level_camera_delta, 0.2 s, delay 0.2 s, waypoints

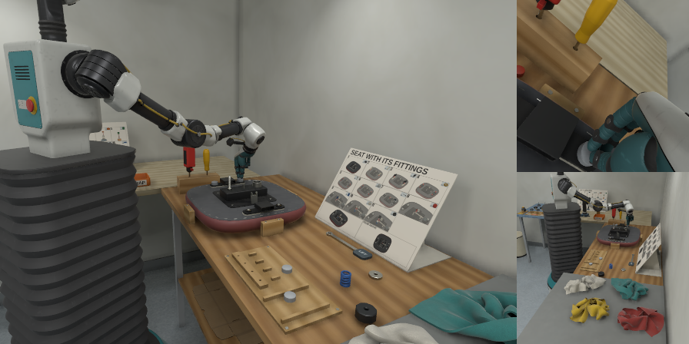R -71 393 1411, 0 100 0, -45 0 89, 0, tips 15 41 125, 24 51 125, 6 51 126, -10 40 66, -22 39 60. Base. Camera 473, 0 26 97, 100 -2 0

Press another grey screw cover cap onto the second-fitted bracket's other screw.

R500508499500500501500t504528486i496486493m498486492r500500497l501500497 B500500500
